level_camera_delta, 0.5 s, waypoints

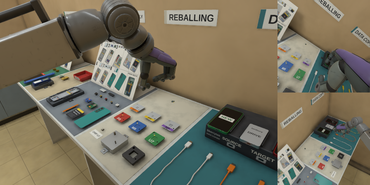R 30 236 472, -4 100 3, 79 1 61, 23, tips 17 19 106, 17 77 105, 6 37 87, -9 32 79, -18 32 70. Base. Camera 491, -4 47 88, 100 8 0

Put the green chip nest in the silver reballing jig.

R499619551505489506497t500501499i500499500m500500500r500500499l500500500 B500500500
